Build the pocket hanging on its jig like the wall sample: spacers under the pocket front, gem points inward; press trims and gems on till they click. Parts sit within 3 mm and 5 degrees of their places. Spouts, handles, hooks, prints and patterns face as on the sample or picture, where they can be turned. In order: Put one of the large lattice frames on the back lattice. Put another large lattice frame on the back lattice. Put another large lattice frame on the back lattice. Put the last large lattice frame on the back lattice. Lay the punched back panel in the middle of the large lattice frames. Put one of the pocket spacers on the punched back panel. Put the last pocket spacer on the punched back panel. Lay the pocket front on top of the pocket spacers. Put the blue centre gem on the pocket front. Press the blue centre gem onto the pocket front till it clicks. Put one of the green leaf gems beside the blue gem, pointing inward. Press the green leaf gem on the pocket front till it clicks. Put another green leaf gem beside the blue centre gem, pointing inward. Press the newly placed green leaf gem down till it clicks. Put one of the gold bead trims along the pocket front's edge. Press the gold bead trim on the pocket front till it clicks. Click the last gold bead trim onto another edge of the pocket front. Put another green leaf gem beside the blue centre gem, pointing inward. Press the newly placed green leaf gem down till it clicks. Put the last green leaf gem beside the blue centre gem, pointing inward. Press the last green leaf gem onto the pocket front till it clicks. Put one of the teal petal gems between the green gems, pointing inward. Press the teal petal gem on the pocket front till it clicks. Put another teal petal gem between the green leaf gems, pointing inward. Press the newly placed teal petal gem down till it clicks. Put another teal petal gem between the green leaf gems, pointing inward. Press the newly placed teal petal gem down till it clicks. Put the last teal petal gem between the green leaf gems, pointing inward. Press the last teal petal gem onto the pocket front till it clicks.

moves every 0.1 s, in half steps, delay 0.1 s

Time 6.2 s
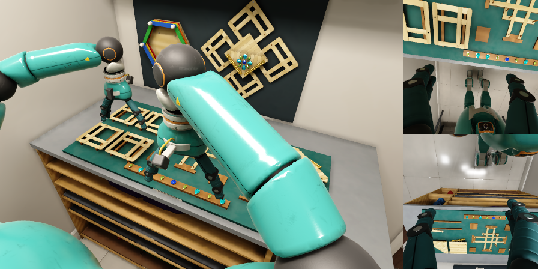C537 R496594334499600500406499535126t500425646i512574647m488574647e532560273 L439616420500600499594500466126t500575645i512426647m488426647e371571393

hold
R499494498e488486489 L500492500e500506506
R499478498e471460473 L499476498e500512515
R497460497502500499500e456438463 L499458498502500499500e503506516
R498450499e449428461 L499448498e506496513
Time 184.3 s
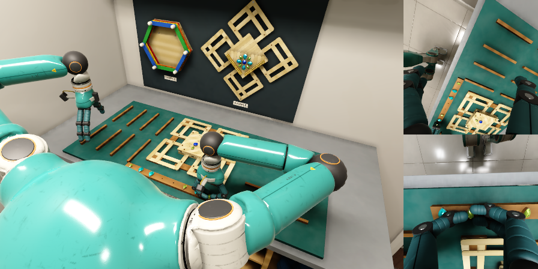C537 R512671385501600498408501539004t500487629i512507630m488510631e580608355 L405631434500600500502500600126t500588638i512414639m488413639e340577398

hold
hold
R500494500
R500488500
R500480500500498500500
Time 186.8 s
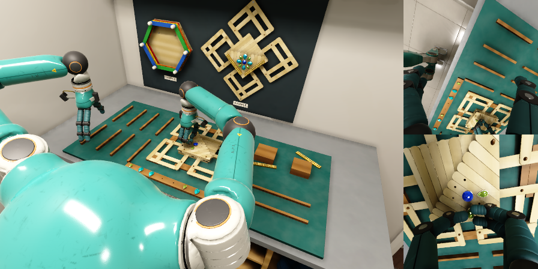C537 R492665453502600500449501414004t500487630i512507630m488510631e531605390 L405631434500600500502500600126t500588638i512414639m488413639e340577398

hold
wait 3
R500502500499498499500
R501504501
R501504501497498500500
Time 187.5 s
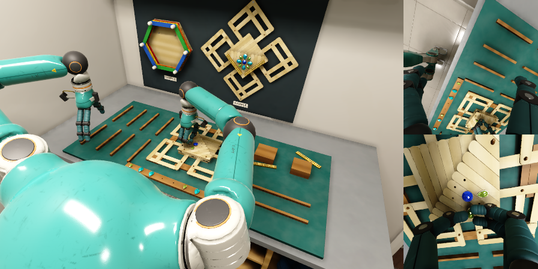C537 R492665453502600500449501414004t500487630i512507630m488510631e530605390 L405631433500600500502500600126t500588638i512414639m488413639e340577398

R501504501
R500504500
hold
R500502500
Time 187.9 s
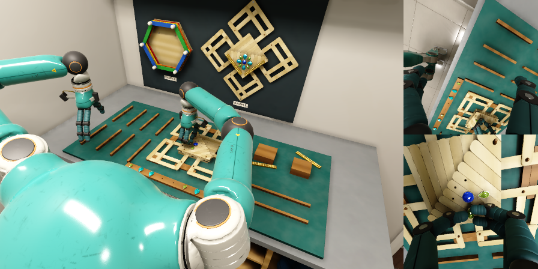C537 R492666454502600498450499413004t500487630i512507630m488510631e529605390 L405631434500600500502500600126t500588638i512414639m488413639e340577398

R500504500
hold
R500504500
R500504500
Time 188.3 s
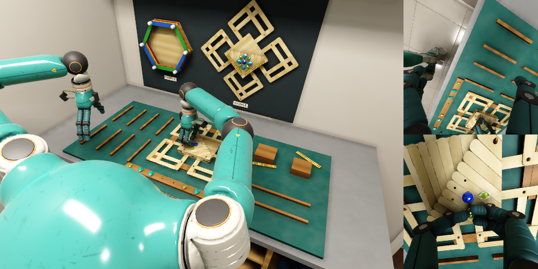C537 R492667453502600498450500413004t500487630i512507630m488510631e529605390 L405631434500600500502500600126t500588638i512414639m488413639e340577398

R500504500
R500504500
R500506500
hold
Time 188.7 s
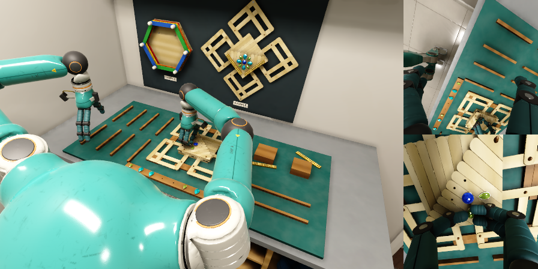C537 R492667454502600498450500413004t500487630i512507630m488510631e529606390 L405631434500600500502500600126t500588638i512414639m488413639e340577398

hold
hold
Rt500501500m500498499
Rt500500499m500499500
Rt500498500i500502500m500502500
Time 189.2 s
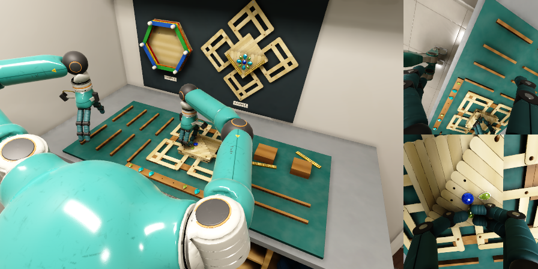C537 R492668453502600498450500413004t500487630i512507630m488510631e529606390 L405631433500600500502500600126t500588638i512414639m488413639e340577398

Rt500497500i500503500m500503500
Rt500496500i500505500m500505500
Rt500498500i500505501
Ri500504501
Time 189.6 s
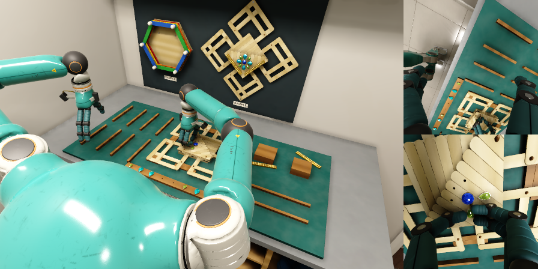C537 R492668453502600498450500413009t500485630i512510630m488512631e529606390 L405631434500600500502500600126t500588638i512414639m488413639e340577398

Rt500501500
Rm500500499
Ri500501500
hold
R500502500
hold
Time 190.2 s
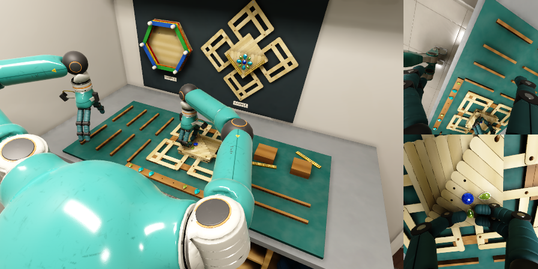C537 R492668453502600498450500413012t500485630i512514631m488514630e529606390 L405631433500600500502500600126t500588638i512414639m488413639e340577398

hold
hold
R500496500
R500492500
R500490500
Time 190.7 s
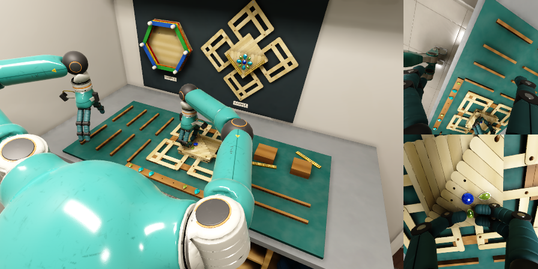C537 R492668453502600498450500413012t500485630i512514631m488514630e529606390 L405631434500600500502500600126t500588638i512414639m488413639e340577398

R500492497496500501500
R497494494493500504500
R494496494493500504500
R494498492493500504500
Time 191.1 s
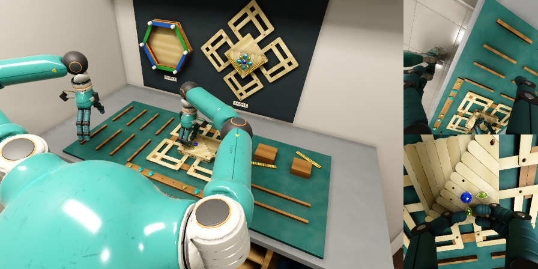C537 R492666453500600496450497414012t500485630i512514631m488514630e529606390 L405631433500600500502500600126t500588638i512414639m488413639e340577398

R494498492492500506500
R494500492490500504500
R493504493490500504500
R496506496493500504500
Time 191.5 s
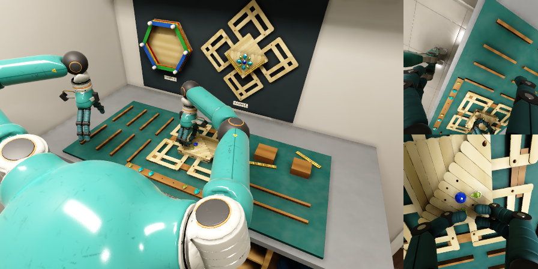C537 R491666451497599489450489414012t500485630i512514631m488514630e527606391 L405631433500600500502500600126t500588638i512414639m488413639e340577398

R499510499
R501512499
R500516497
R500520497
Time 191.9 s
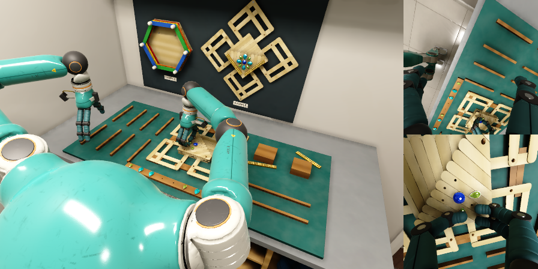C537 R490667450495599487450486414011t500486628i512514631m488514630e525607391 L405631433500600500502500600126t500588638i512414639m488413639e340577398

R499522499t500498503
R500524497t500497504
R499528496
R497530494t500495507
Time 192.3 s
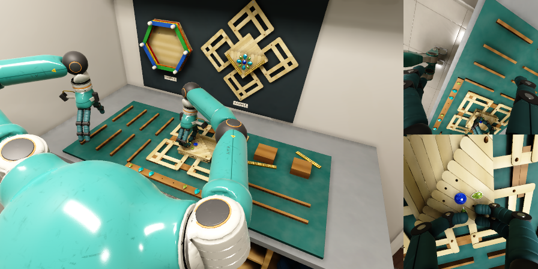C537 R490668451495599488450487414009t500488625i512514631m488514630e525607391 L405631433500600500502500600126t500588638i512414639m488413639e340577398

R497534494t500494508
R497538494t500493510
R500500500500500500500t500491511
Rt500490513
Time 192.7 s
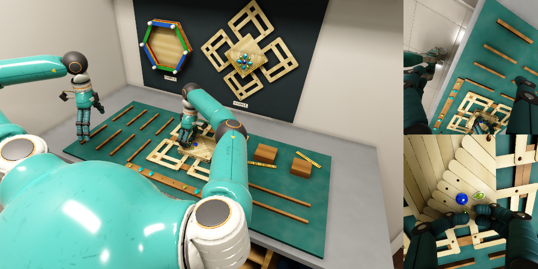C537 R490668451495599488450488414008t500489623i512514631m488514630e525608391 L405631433500600500502500600126t500588638i512414639m488413639e340577398

Rt500490511
Rt500490508
hold
Rt500490507 L500502503
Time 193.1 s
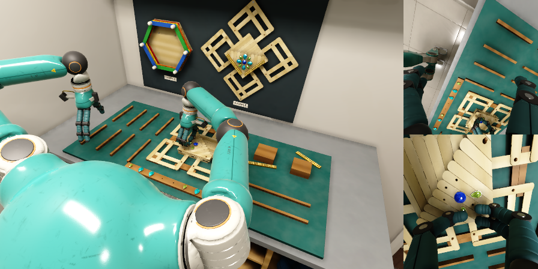C537 R490666451496599489450488414010t500486630i512514631m488514630e526607391 L405631433500600500502500600126t500588638i512414639m488413639e340577398

hold
R501512501t500489506
R501506501
R501496504
R503476503t500490505
R500460500
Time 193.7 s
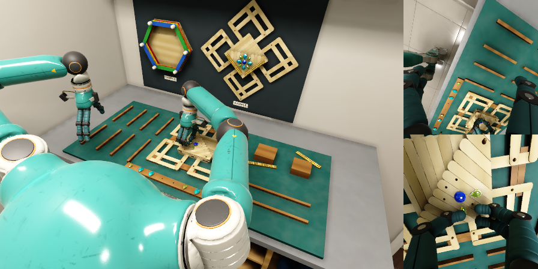C537 R490666451496599489450488414014t500483632i512514631m488514630e526606391 L405631433500600500502500600126t500588638i512414639m488413639e340577398

R500448500t500504496
R500452500t500508494
R500466500t500508494
R500480500t500505497
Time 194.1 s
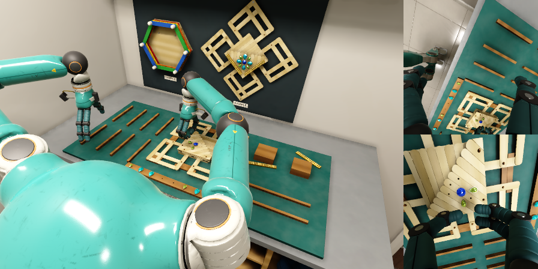C537 R490656451495599488450488414017t500480633i512514631m488514630e526601391 L405631433500600500502500600126t500588638i512414639m488413639e340577398

hold
hold
hold
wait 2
B500498506
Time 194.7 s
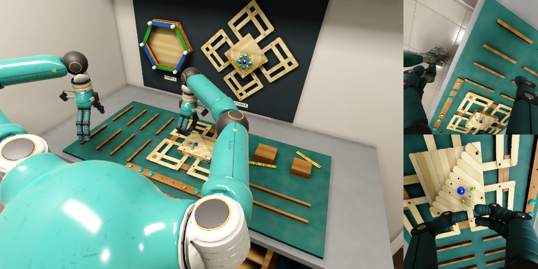C537 R490653451495599488450488414012t500484630i512514631m488514630e525600391 L405631434500600500502500600126t500588638i512414639m488413639e340577398

B501494520
B502488537
B502483552
B503480562
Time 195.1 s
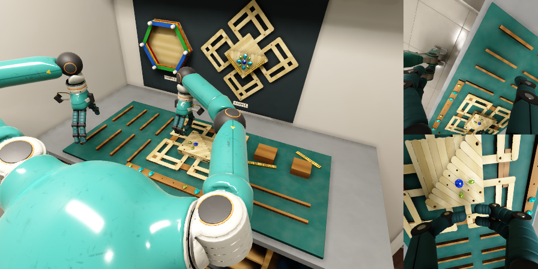C537 R484653453496599488455487412012t500484630i512514631m488514630e523600395 L400631430500600500496500600126t500588638i512414639m488413639e337577391

B503480565
B503480564
B503482557
B503486545
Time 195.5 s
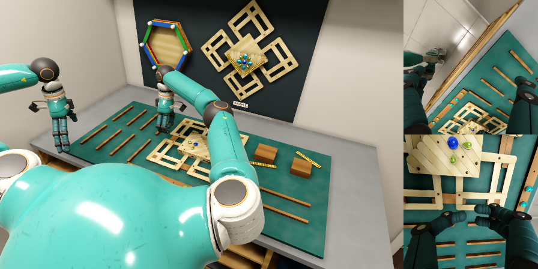C537 R466653456499599487472487405012t500484630i512514631m488514630e515600406 L388631417500600500477500597126t500588638i512414639m488413639e333577366

B501491530
hold
hold
hold
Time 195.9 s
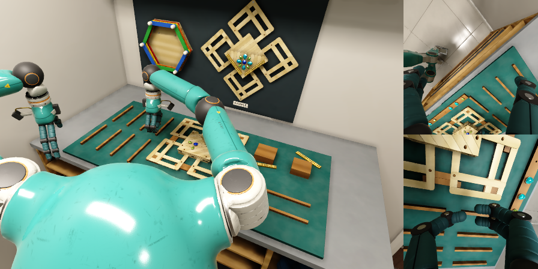C537 R456653456500599487482487402012t500484630i512514631m488514630e510600411 L382631410500600500468500595126t500588638i512414639m488413639e333577354

hold
hold
hold
hold
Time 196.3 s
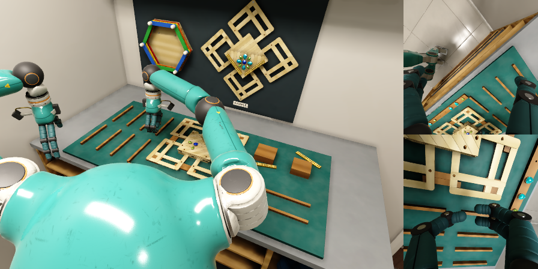C537 R457653456500599487482488403012t500484630i512514631m488514630e510600410 L382631410500600500468500595126t500588638i512414639m488413639e333577354

R500490500
R504480500500502500500t500496500i500505500m500505500
R521478498500512500500t500494500i500506500m500506500
R543482497500524500500t500495500
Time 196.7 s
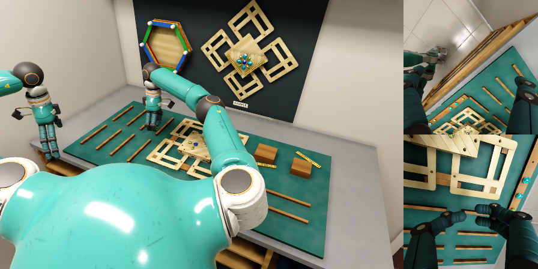C537 R457651455500599487480488403016t500483630i512516631m488516630e510599410 L382631410500600500468500595126t500588638i512414639m488413639e333577354

R574492493500538500500
R598502492500550500500
R612508492501560502500e631512489
R614508491501568502500
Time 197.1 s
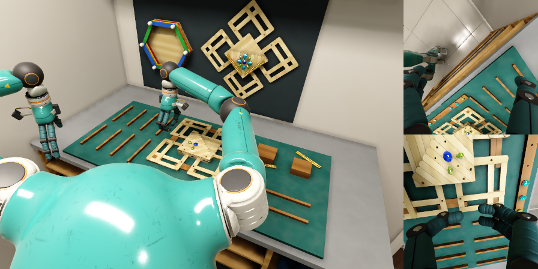C537 R475649454496599490450489414024t500479630i512520631m488520630e529601412 L382631410500600500468500595126t500588638i512414639m488413639e333577354

R611508490500576500500
R611508490499580498500
R607506492499582498500
R605506491499584498500
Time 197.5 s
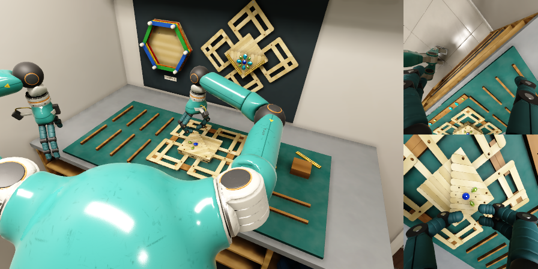C537 R499651452492600495411490455024t500479630i512520631m488520630e555603405 L382631410500600500468500595126t500588638i512414639m488413639e333577354

R601506493501584497500e578492455
R597506493501584497500e572490451
R595506494499584498500e560492455
R595506494497582499500e555492453
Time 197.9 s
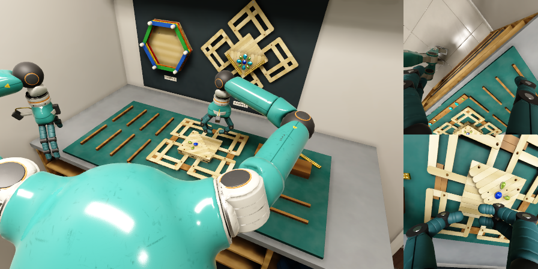C537 R521652451492600501402492516024t500479630i512520631m488520630e573602395 L382631410500600500468500595126t500588638i512414639m488413639e333577354

R594508492499582498500
R594506492499584498500
R595506494497584499500
R595506494497584499500
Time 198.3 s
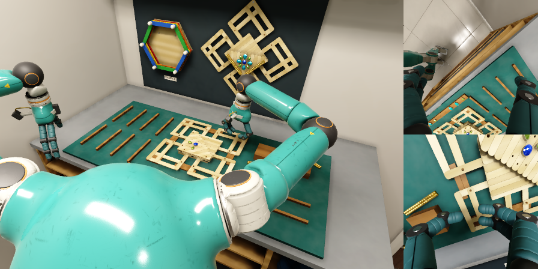C537 R542654449496600505430494571024t500479630i512520631m488520630e584600385 L382631410500600500468500595126t500588638i512414639m488413639e333577354

R597506493496584497500
R599506494497582499500
R602506495497582499500e522486467
R604508494497584499500e517484472
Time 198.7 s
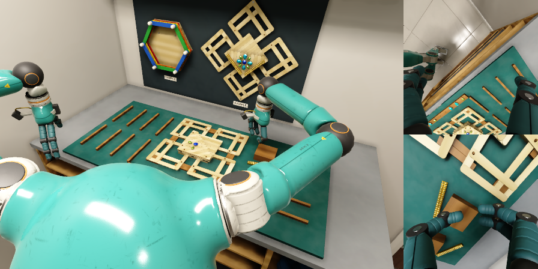C537 R563655448500600504485496599024t500479630i512520631m488520630e591599377 L382631410500600500468500595126t500588638i512414639m488413639e333577354

R608506494497582499500
R612508492496578502500
R612508492496572502500
R610506493498566501500
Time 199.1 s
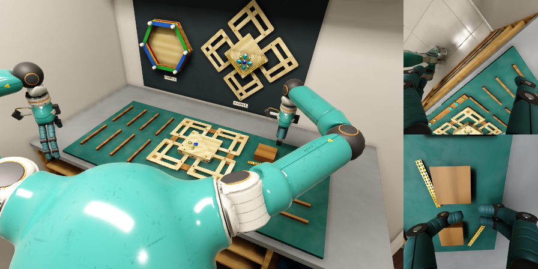C537 R587657446502600500545499589024t500479630i512520631m488520630e594597371 L382631410500600500468500595126t500588638i512414639m488413639e333577354

R606508493497558499500
R595512494499548498500
R570524497500530500500
R544536499500516500500
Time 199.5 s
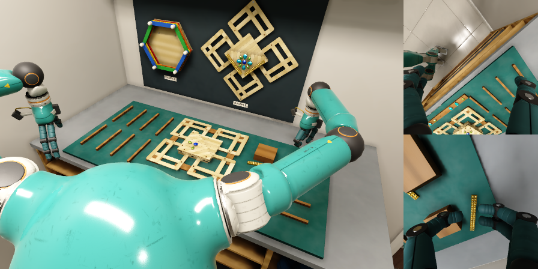C537 R609659444502600499577500564024t500479630i512520631m488520630e594598371 L382631410500600500468500595126t500588638i512414639m488413639e333577354

R520536499
R507526501
hold
R498504501
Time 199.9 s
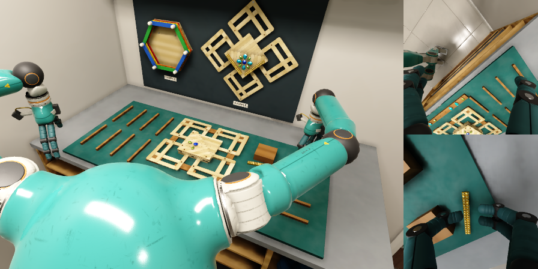C537 R613666444501600498579500561024t500479630i512520631m488520630e593602373 L382631410500600500468500595126t500588638i512414639m488413639e333577354

hold
hold
R500500500500502500500
hold
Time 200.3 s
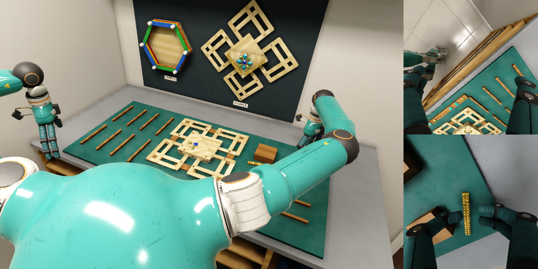C537 R613666444502600498579500561024t500479630i512520631m488520630e593602373 L382631410500600500468500595126t500588638i512414639m488413639e333577354

R500500500500500500500
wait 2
R495502503
R489506505
R483510511503500501500
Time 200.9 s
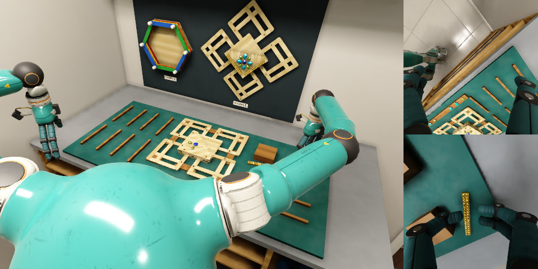C537 R613666444502600498579500561024t500479630i512520631m488520630e593602373 L382631410500600500468500595126t500588638i512414639m488413639e333577354

R481514511504502503500
R486514507
R493514504
hold
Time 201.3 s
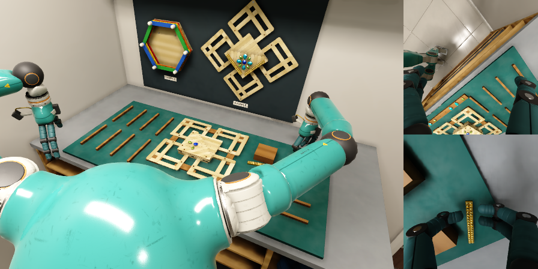C537 R609669446500600500580500560024t500479630i512520631m488520630e593604373 L382631410500600500468500595126t500588638i512414639m488413639e333577354

hold
hold
R500502500
R501506502501500502500
R501510502
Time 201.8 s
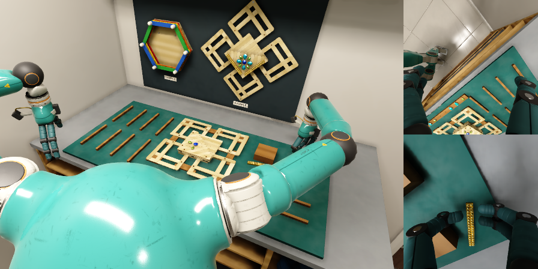C537 R609670447500600500580500560024t500479630i512520631m488520630e593604374 L382631410500600500468500595126t500588638i512414639m488413639e333577354

R500510500
R500510500
R500508500
R500508500
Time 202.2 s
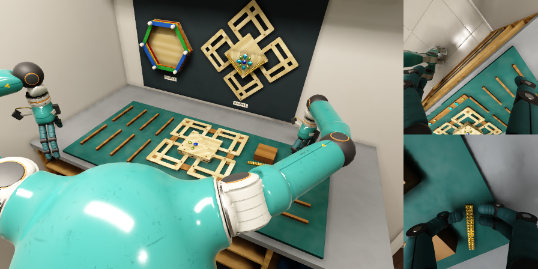C537 R609672447500600500580500560024t500479630i512520631m488520630e593605374 L382631410500600500468500595126t500588638i512414639m488413639e333577354

R500508500
R500510500
R500510500e500496504
R500508500
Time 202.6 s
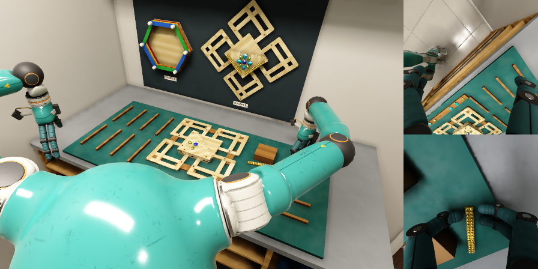C537 R609674447500600500580500560024t500479630i512520631m488520630e593606374 L382631410500600500468500595126t500588638i512414639m488413639e333577354

hold
hold
hold
R500496500
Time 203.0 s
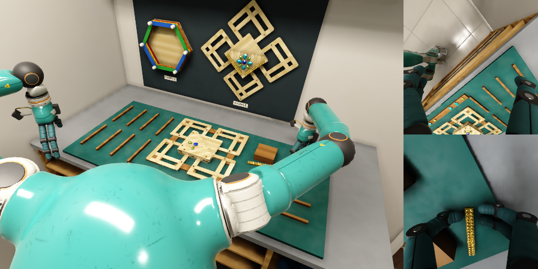C537 R609675447500600500580500560024t500479630i512520631m488520630e593605374 L382631410500600500468500595126t500588638i512414639m488413639e333577354

R500492500t500506500i500496500m500496500
R500492500499498498500t500507500i500495500m500495500
Ri500495500
Ri500495500m500495500
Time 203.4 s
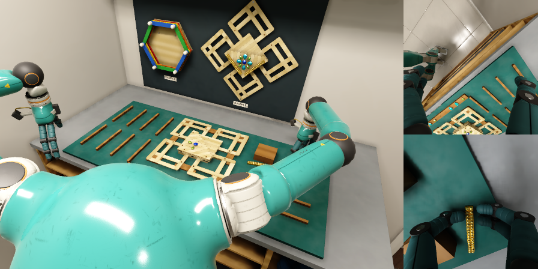C537 R609674447500600500579500561015t500484630i512517631m488517630e593605374 L382631410500600500468500595126t500588638i512414639m488413639e333577354

Rt500502500i500495500m500495500
Rt500502500i500495500m500495500
Rt500503500i500495500m500495500
Rt500501500i500499500m500495500
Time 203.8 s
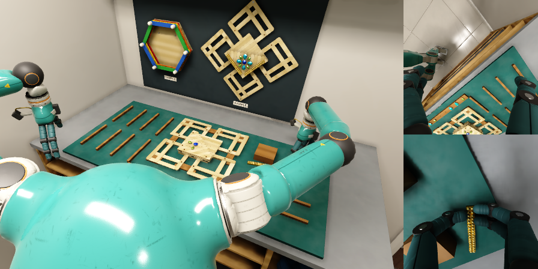C537 R609674447500600500579500561008t500486630i512512631m488512631e593605374 L382631410500600500468500595126t500588638i512414639m488413639e333577354

Rt500501498i500499498m500499499
Rt500503497i500497498m500498498
Ri500497498
Rt500505498m500497499
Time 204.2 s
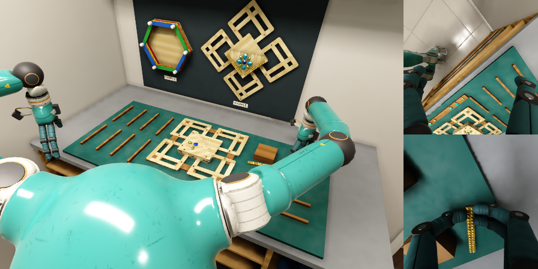C537 R609674447500600500579500561008t500486630i512511630m488511631e593605374 L382631410500600500468500595126t500588638i512414639m488413639e333577354

hold
hold
R500492500m500497498
R500478500
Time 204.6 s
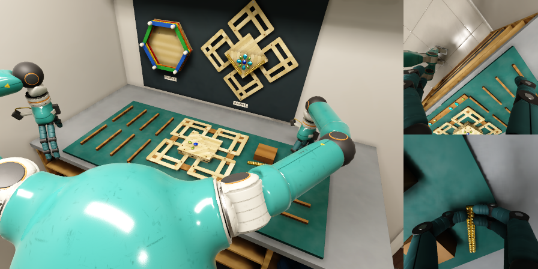C537 R609674447500600500579500561008t500486630i512511631m488511631e593605374 L382631410500600500468500595126t500588638i512414639m488413639e333577354

R500454500500488500500
R496438497500470500500
R480432496500448500500
R459440493500430500500
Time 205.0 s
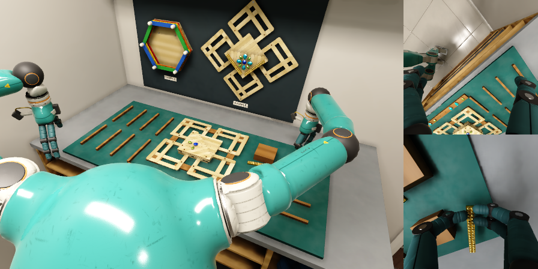C537 R608663447500600500569500572008t500486630i512511631m488511631e593601373 L382631410500600500468500595126t500588638i512414639m488413639e333577354

R436462491500420500500
R417486490500416500500
R412498488500414500500
R414500489500416500500e503490492
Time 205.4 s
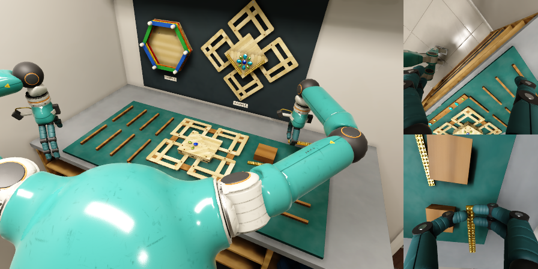C537 R593656445500600500515500599008t500486630i512511631m488511631e595597370 L382631410500600500468500595126t500588638i512414639m488413639e333577354

R419500489500416500500
R421498490500416500500
R424500490500416500500
R425500492500416500500
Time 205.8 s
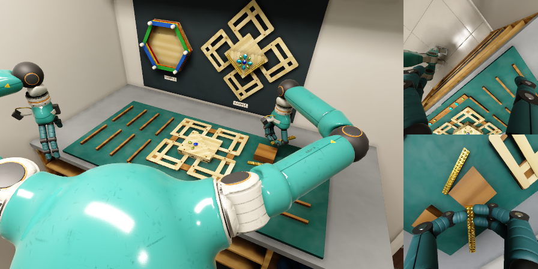C537 R575656442499600500453500588008t500486630i512511631m488511631e595596369 L382631410500600500468500595126t500588638i512414639m488413639e333577354

R426500490500416500500
R424498490501416502500
R427498491500416500500e486502522
R424500490500414500500
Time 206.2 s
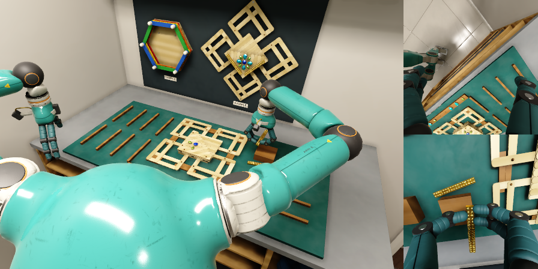C537 R559656440499600499410499543008t500486630i512511631m488511631e594598373 L382631410500600500468500595126t500588638i512414639m488413639e333577354

R424500490500414500500
R421500490500416500500
R419498489500416500500
R414498489500416500500
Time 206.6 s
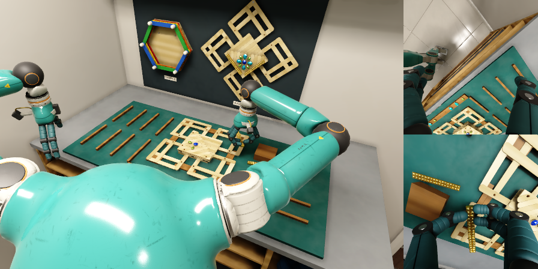C537 R542655438499600499402499480008t500486630i512511631m488511631e589600379 L382631410500600500468500595126t500588638i512414639m488413639e333577354

R408500489500416500500e463506543
R403500489500416500500
R403500488500422500500
R406504486499434498500
